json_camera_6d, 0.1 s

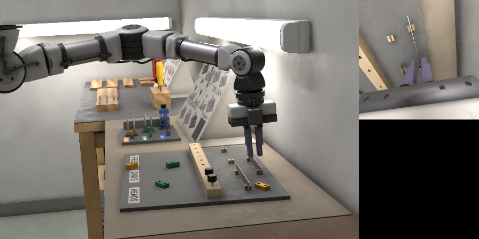R 184 78 1263, 11 97 21, 99 -12 6, 12. Base. Camera 404, -5 -98 -21
{"arm": {"position": [0.184, 0.078, 1.263], "rotation": [-0.082, -0.202, 0.976, 0.991, -0.123, 0.058], "gripper": 0.012}, "base": [0.000, 0.000, 0.000]}

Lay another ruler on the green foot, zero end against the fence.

{"arm": {"position": [0.184, 0.081, 1.264], "rotation": [-0.082, -0.202, 0.976, 0.991, -0.122, 0.059], "gripper": 0.012}, "base": [0.000, 0.000, 0.000]}
